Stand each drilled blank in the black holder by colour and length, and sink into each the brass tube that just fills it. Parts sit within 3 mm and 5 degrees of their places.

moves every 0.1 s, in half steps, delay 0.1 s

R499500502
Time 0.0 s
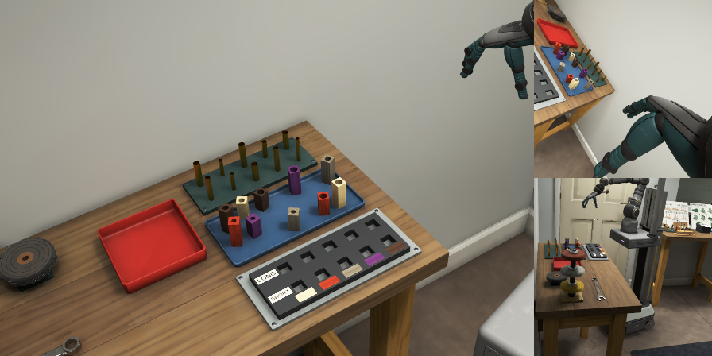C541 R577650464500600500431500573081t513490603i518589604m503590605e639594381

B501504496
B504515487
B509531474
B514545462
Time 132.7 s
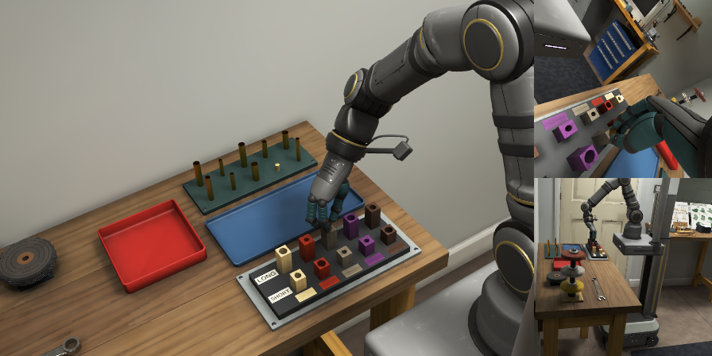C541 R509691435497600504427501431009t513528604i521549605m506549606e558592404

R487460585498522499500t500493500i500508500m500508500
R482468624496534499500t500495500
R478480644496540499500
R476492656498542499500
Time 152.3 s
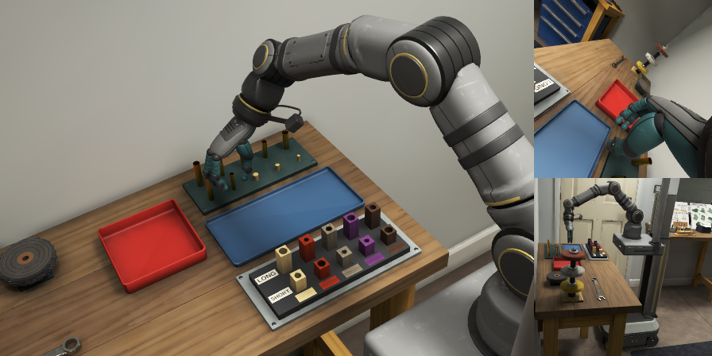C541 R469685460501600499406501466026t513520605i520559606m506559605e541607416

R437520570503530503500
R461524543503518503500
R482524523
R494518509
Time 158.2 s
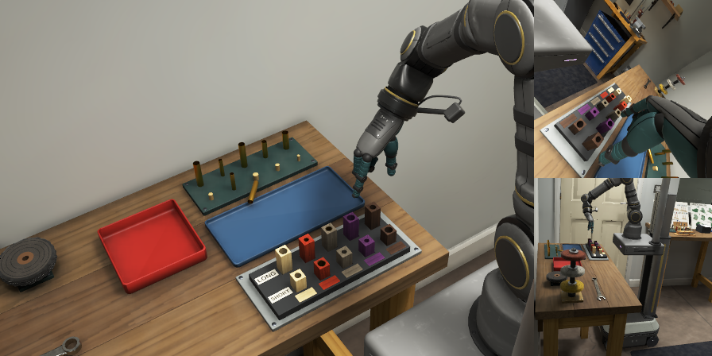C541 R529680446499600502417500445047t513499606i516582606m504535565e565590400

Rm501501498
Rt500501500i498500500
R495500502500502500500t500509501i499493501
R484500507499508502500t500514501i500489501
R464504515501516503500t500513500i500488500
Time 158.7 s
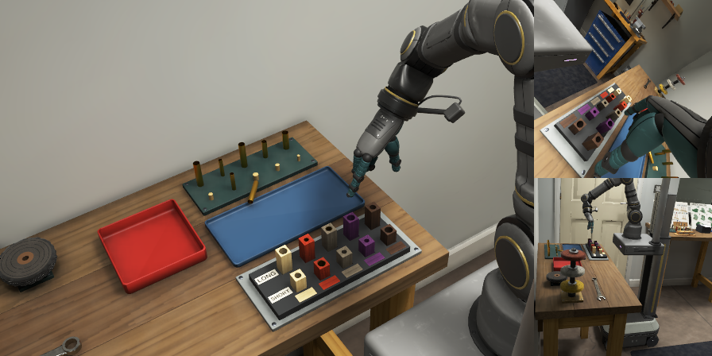C541 R529680446499600502417500445056t513493604i513586605m505536563e565590400

R440508525505526504500t500511500i500488500
R417516535507536503500t500511500i500487500
R402520540507542503500t500514500i500487500
R391522545509546504500t500512500i500488500
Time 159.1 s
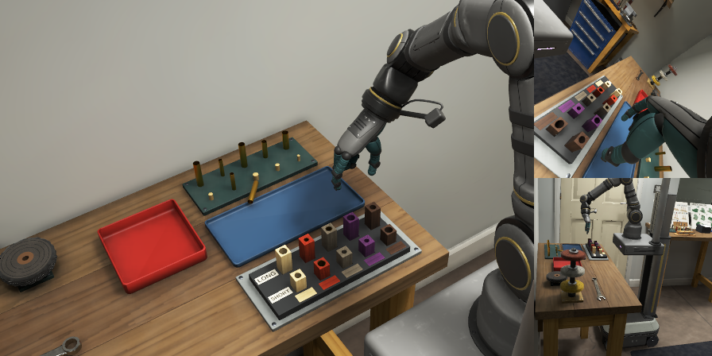C541 R520682450498600504410500457033t513508605i513571605m506536562e563590401

R389524546510548502500t500509500i500489500
R389526546510550502500t500507500i500496500
R389530546510548502500t500503500i500496500
R391534545510548502500t500500499
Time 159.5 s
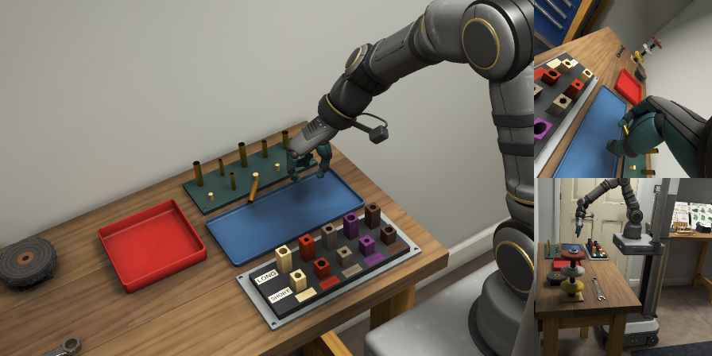C541 R498687459500600510401501488013t513521605i513558605m506536562e555594407

R395538542510544502500t500501499i500496499m500500499
R410542535510538502500t500501500i500499500m499500500e437538518
R430546530508530501500t500503500i500498500m500500499
R455542521506520500500i500499500m500500498
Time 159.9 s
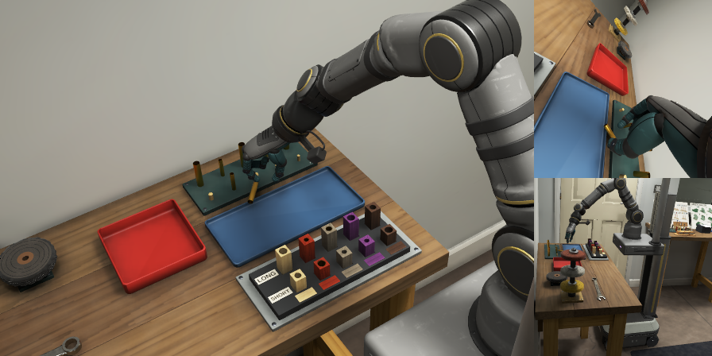C541 R482693465502599514401500511011t513522604i513555605m505536562e547599410

R478536511i500498500
R494524504502504501500t500499500i500501500m500500501
Rt500499500
hold
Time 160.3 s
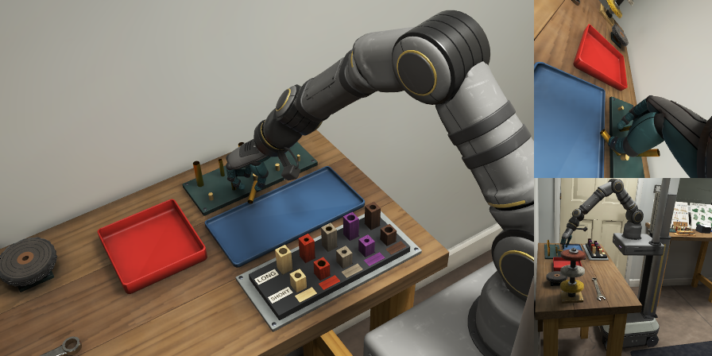C541 R476699468503599516402500519009t513524604i513554605m505536560e542604412

hold
R502500501
R502506501500498500500t500501500i500499500
R501514503t500503500i500498500m500500499
R501522503t500501500i500499500m500501500
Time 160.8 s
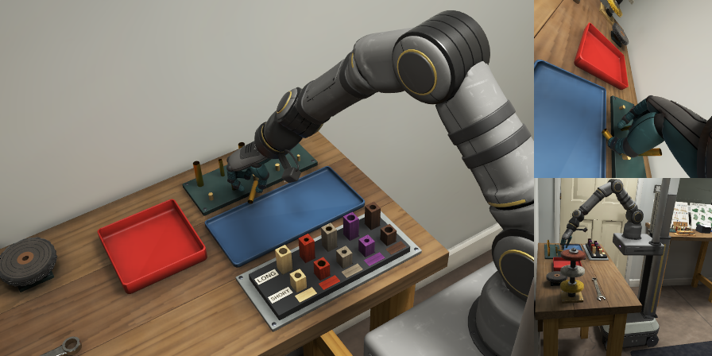C541 R476700468503599516402500520010t513523604i513556605m505536562e542604413

R501528503t500502500i500498500m500500499
R502524501t500499500i500499500m500500501
R500518500t500502500i500498500m499500500
R500510500t500499500i499500500m500500501
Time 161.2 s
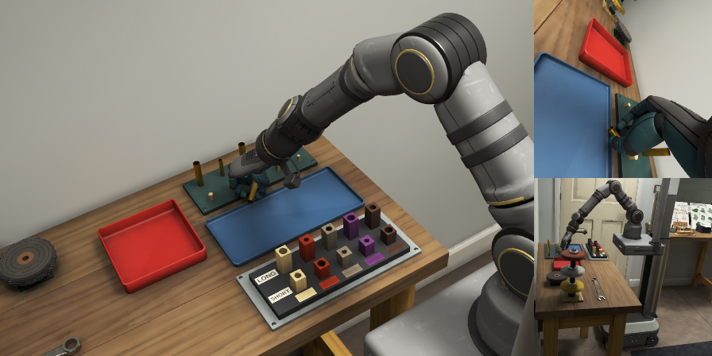C541 R476705468503599516402500519008t513525604i513554605m505536561e542606416

R500506500
hold
hold
hold
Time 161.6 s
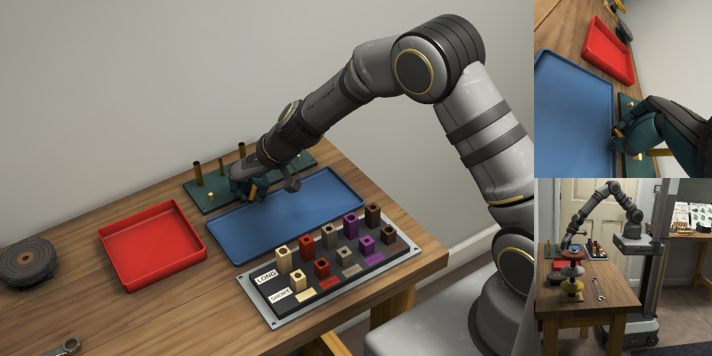C541 R476706468503599516402500519009t513524604i513554605m505536562e542607417

Rt500504500i501495500
hold
Rt500504500i501495500
Rt500504500i501495500
Ri500495500
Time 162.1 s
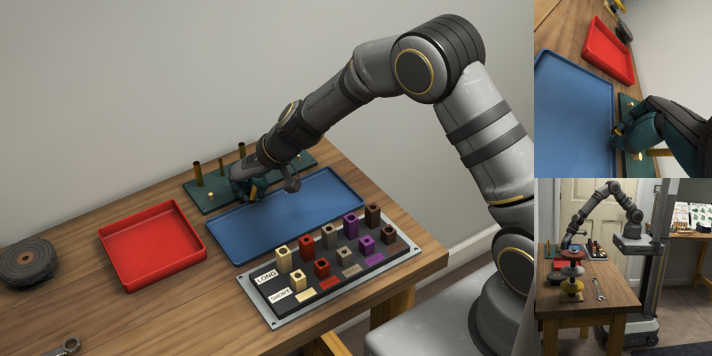C541 R476706468503599516402500519003t513528604i513550606m505536562e542607417

Rt499500500i500497500
R502500501t500504499i500495498m500500499
Rt500505498m500500497
Rt501508498i501493498
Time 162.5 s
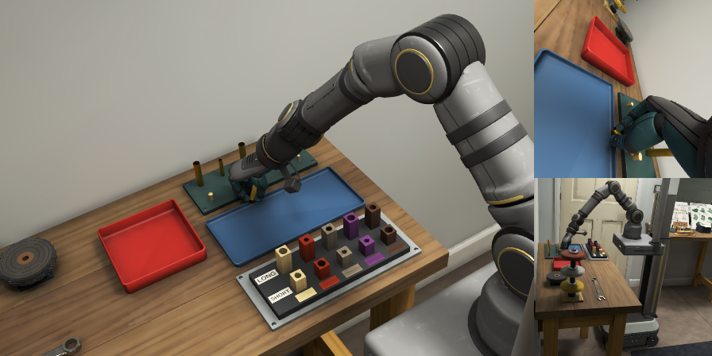C541 R476706468503599516402500519002t513528605i513548606m505536562e542607417

Rm500500497
Rm500500497
hold
Rm500500498
hold
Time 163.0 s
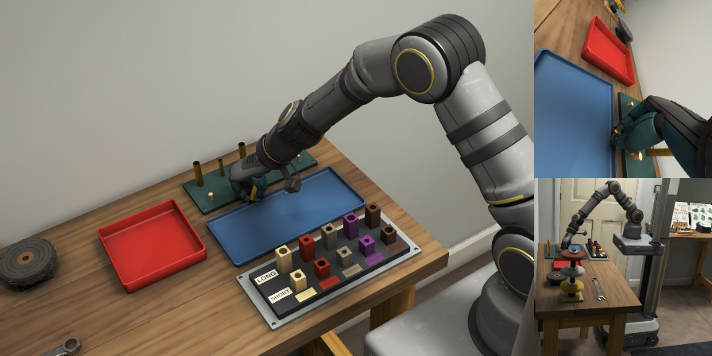C541 R476706468503599516402500519001t513529604i513548606m506537557e542607417

R502492501
R502482501
R502462501
R502444501
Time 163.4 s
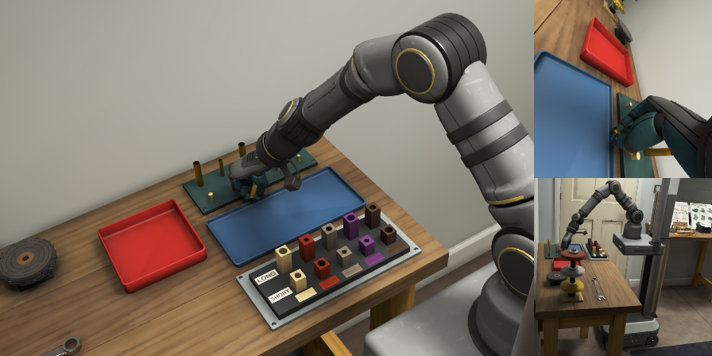C541 R476704468503599516402500519001t513529604i513548606m506537557e542606416

R512432498490500503500
R531430493474504505500
R550436488460506508500
R562448484451508508500
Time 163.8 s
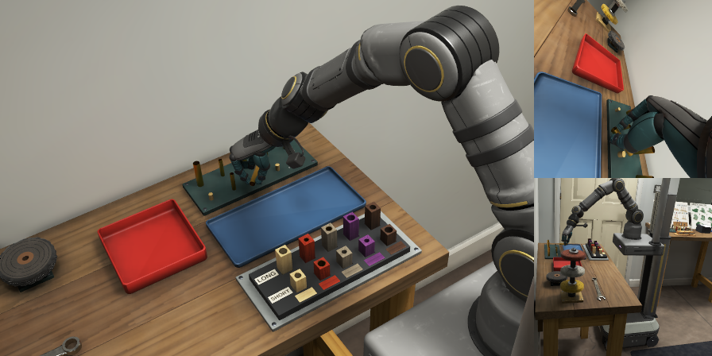C541 R479693467501600508402500520001t513529604i513548606m506537557e544602411

R566460481448508511500
R568468482448510511500
R568474482447510513500
R568476482447508513500
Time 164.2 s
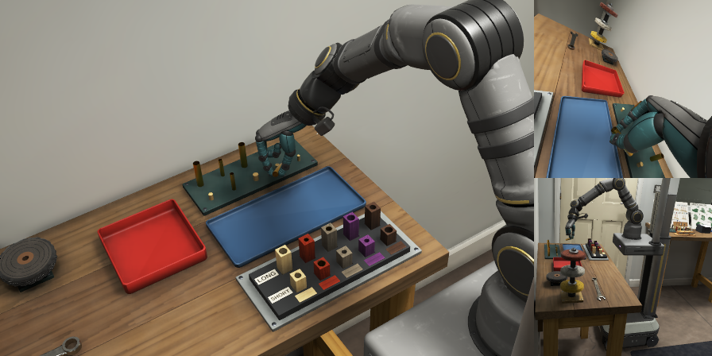C541 R491686462494597478403500525001t513529604i513548606m506537557e550599411

R568480482446508515500
R568482482446508515500
R568486482448508516500
R567488479448508516500
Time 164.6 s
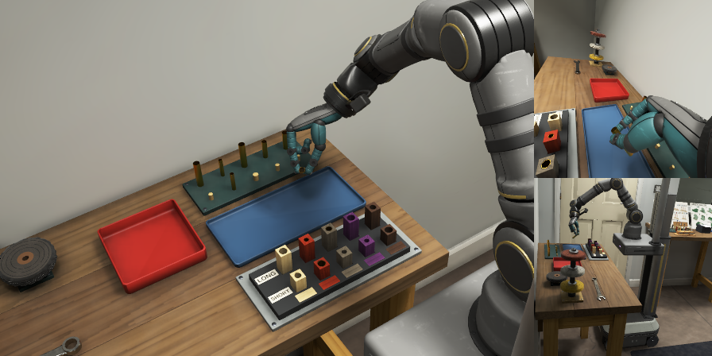C541 R502682458484584448405501530001t513529604i513548606m506537557e555599415

R567490479448508516500
R567490479448510518500
R568492480449510518500
R567496478449510518500e521526532
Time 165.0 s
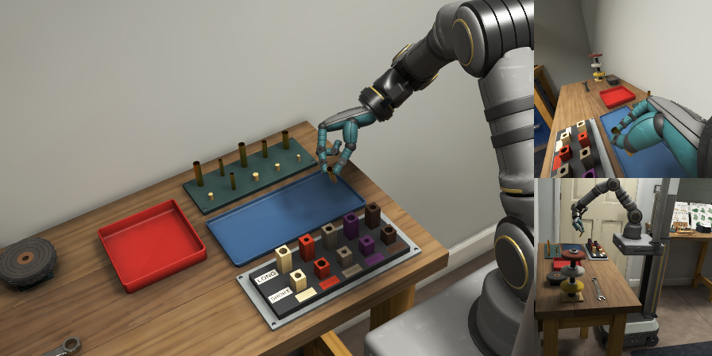C541 R515679453471559424407501536001t513529604i513548606m506537557e561603421

R565498477451508519500
R563502478453506520500
R555508481458506518500
R545516486466506514500
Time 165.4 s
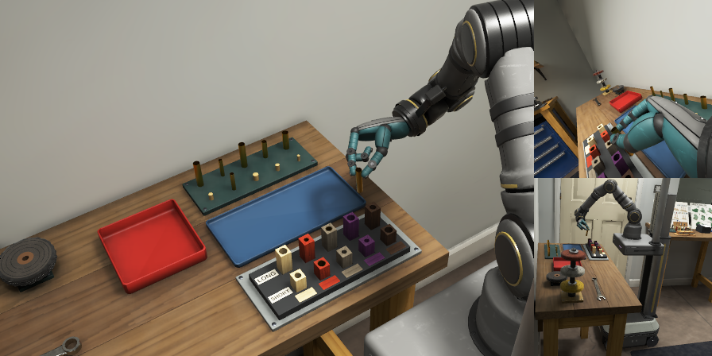C541 R525678449463534414408501540001t513529604i513548606m506537557e564607426

R528522490477504508500
R513524494
R505518498
R500510500
